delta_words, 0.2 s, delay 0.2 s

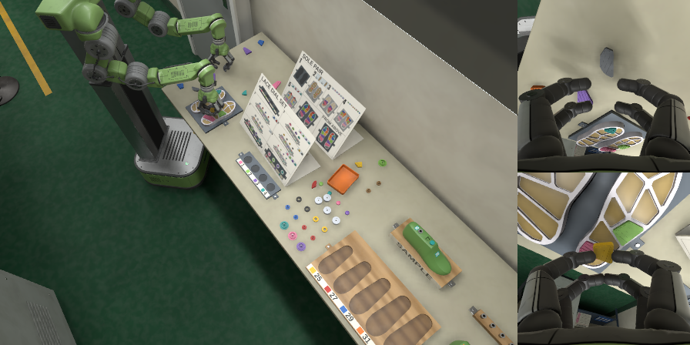R -355 1529 1167, -5 98 -19, 96 0 -27, 19, tips 18 -17 131, 18 18 131, -18 6 131, -18 -6 131. L -320 1554 1482, -5 98 -19, 97 0 -24, 32, tips 18 24 131, 18 -24 131, -18 -24 131, -18 24 130. Base. Camera 1593, -7 88 48, 100 8 0

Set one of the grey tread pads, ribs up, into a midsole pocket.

R right 3 down 1 away 50 ccw 37 close 15t500503499i500495498m500496498r500504498 L down 6 away 1 tipaway 0 open 1t500501501i500500500m500500500r500500500 B500500500
